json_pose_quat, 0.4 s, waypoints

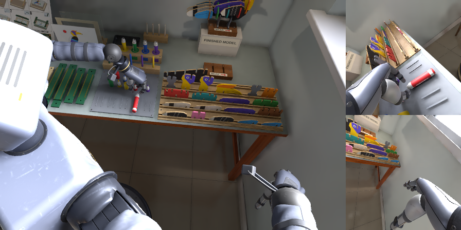R 437 -427 994, 0 0 -100, 100 0 0, 96, tips 15 -12 123, 21 106 124, 4 106 125, -13 107 122, -28 104 102. L 488 230 827, -6 7 -100, -64 77 9, 12, tips 15 -28 124, 15 -66 126, 7 -43 74, -10 -40 66, -21 -39 60. Base. Camera 79 -320 1649, 44 34 -83, 69 -72 6
{"right": {"position": [0.437, -0.427, 0.994], "rotation": [0.001, -0.707, -0.708, 0.000], "gripper": 0.096, "thumb": [0.015, -0.012, 0.123], "index": [0.021, 0.106, 0.124], "middle": [0.004, 0.106, 0.125], "ring": [-0.013, 0.107, 0.122], "little": [-0.028, 0.104, 0.102]}, "left": {"position": [0.488, 0.230, 0.827], "rotation": [0.014, 0.339, -0.940, -0.045], "gripper": 0.012, "thumb": [0.015, -0.028, 0.124], "index": [0.015, -0.066, 0.126], "middle": [0.007, -0.043, 0.074], "ring": [-0.010, -0.040, 0.066], "little": [-0.021, -0.039, 0.060]}, "base": [0.000, 0.000, 0.000]}

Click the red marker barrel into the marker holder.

{"right": {"position": [0.436, -0.427, 0.994]}, "left": {"position": [0.488, 0.230, 0.800], "rotation": [0.015, 0.335, -0.941, -0.040], "gripper": 0.005, "thumb": [0.015, -0.031, 0.125], "index": [0.016, -0.058, 0.125], "middle": [0.006, -0.043, 0.074], "ring": [-0.010, -0.041, 0.065]}}
